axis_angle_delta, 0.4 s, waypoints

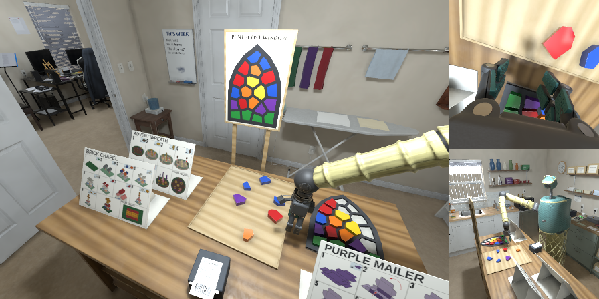R 610 -290 956, 0 0 -100, 91 -41 0, 67. Base. Head 0 33. Camera 140 -2 1627, 83 0 -55, 0 -100 0

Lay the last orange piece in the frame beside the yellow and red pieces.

position: -2.2 16.4 -2.1; rotation: 0.02 -0.01 -1.00 24.2
base: 0.0 0.0 0.0
head: 0.1 0.0
